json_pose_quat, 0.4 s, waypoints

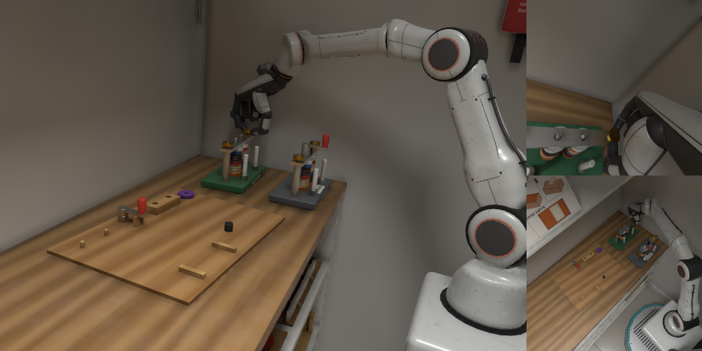R 743 -227 974, 0 0 -100, 94 -33 0, 10, tips 23 43 154, 25 88 156, 9 61 96, -14 57 86, -30 57 77. Base. Camera 167 930 1276, 39 -87 -31, -90 -43 9
{"arm": {"position": [0.743, -0.227, 0.974], "rotation": [0.001, -0.816, -0.579, -0.001], "gripper": 0.010, "thumb": [0.023, 0.043, 0.154], "index": [0.025, 0.088, 0.156], "middle": [0.009, 0.061, 0.096], "ring": [-0.014, 0.057, 0.086], "little": [-0.030, 0.057, 0.077]}, "base": [0.000, 0.000, 0.000]}

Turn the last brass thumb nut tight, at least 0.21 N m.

{"arm": {"position": [0.742, -0.226, 0.975], "rotation": [-0.001, -0.934, -0.356, 0.001], "gripper": 0.000, "thumb": [0.025, 0.050, 0.152], "index": [0.026, 0.081, 0.154], "middle": [0.009, 0.062, 0.090], "ring": [-0.014, 0.059, 0.080], "little": [-0.030, 0.059, 0.073]}}
